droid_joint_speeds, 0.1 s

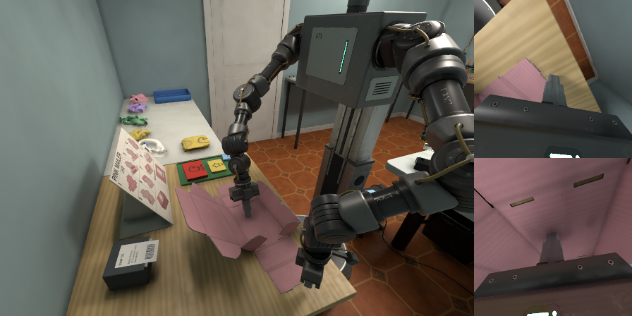R joints 55 -9 -102 45 -42 -4 46, 476 118 18, -1 42 -91, -100 -4 0, 0. L joints 49 53 -86 84 -58 -21 69, 421 438 38, 0 3 -100, 71 70 2, 0. Torso joints 905. Base. Camera 729 685 667, -29 -80 -53, -94 35 0

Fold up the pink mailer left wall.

[0.00, -0.02, 0.00, -0.03, 0.00, 0.01, 0.00, 1.00, 0.00, 0.00, 0.00, -0.01, 0.01, 0.01, -0.01, 1.00, -0.001, 0.000, 0.000, 0.00]
